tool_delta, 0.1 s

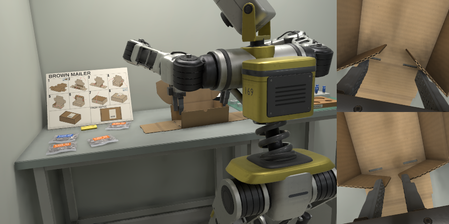R 250 301 1414, -20 98 -5, -26 0 96, 29. L 26 317 1352, 0 100 0, 27 0 -96, 76. Base. Camera 386, -2 23 97, 100 7 0

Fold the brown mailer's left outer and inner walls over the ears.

R500499506501500500501 L531500501500500500534 B500500500
